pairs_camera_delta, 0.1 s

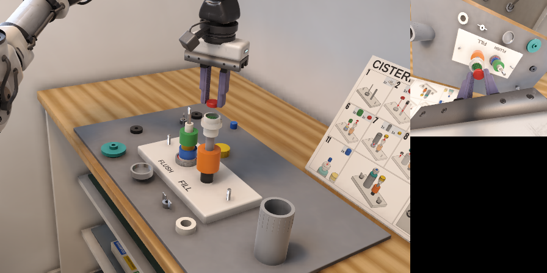R 16 -74 946, -6 88 47, -91 -25 34, 24. Base. Camera 595, 7 -88 -47

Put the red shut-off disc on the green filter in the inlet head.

position x=+0 y=+8 z=-2 rotation rx=-0.4 ry=-1.4 rz=-0.6 grip=-4 | base forward=+0 left=+0 turn_left=+0.0
